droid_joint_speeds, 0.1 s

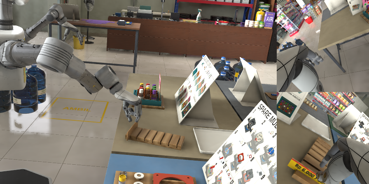R joints 79 92 -105 130 32 -68 114, 574 -456 82, 11 -8 -99, 79 -60 13, 4, tips 16 36 134, 17 65 136, 7 47 80, -10 44 71. L joints 2 74 34 132 79 -98 33, 453 499 247, 0 0 -100, -100 0 0, 104, tips 9 10 133, 25 -112 135, 7 -113 135, -11 -113 131. Torso joints 627. Base. Camera 98 -1680 655, 35 88 -32, 93 -35 7

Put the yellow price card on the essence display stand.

[0.01, -0.03, 0.01, 0.00, 0.02, -0.03, 0.01, 0.96, 0.000, 0.000, 0.000, 0.000, 0.000, 0.000, 0.000, 0.000, 0.000, 0.000, 0.000, 0.000, 0.00, 0.00, 0.00, 0.00, 0.00, 0.00, 0.00, 0.00, 0.000, 0.000, 0.000, 0.000, 0.000, 0.000, 0.000, 0.000, 0.000, 0.000, 0.000, 0.000, 0.000, 0.000, 0.000, 0.00]
